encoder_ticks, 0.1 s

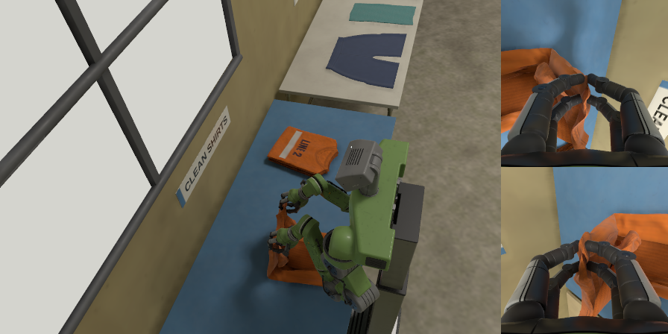R joints -25 -54 79 117 118 133 -36, 402 -108 1080, 61 5 -79, -79 -5 -61, 0, tips 19 -9 144, 18 7 143, -18 8 144, -18 -8 145. L joints -34 -38 68 123 79 165 -57, 387 108 1092, 61 5 -79, 79 6 61, 1, tips 18 9 144, 18 -7 143, -18 -9 143, -18 8 144. Torso joints 712. Base. Camera -28 935 2710, 31 -57 -76, -93 -33 -13
1767,1437,2942,3377,3391,3565,1640,0,19,-9,144,18,7,143,-18,8,144,-18,-8,145,1666,1612,2819,3446,2949,3926,1404,1,18,9,144,18,-7,143,-18,-9,143,-18,8,144,712,0,0,2048

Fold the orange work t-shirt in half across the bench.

1765,1438,2930,3385,3395,3557,1647,0,18,19,126,18,-31,115,-18,-31,115,-18,32,113,1664,1616,2802,3456,2955,3918,1413,0,18,-18,127,18,29,117,-18,30,116,-18,-30,115,730,0,0,2048
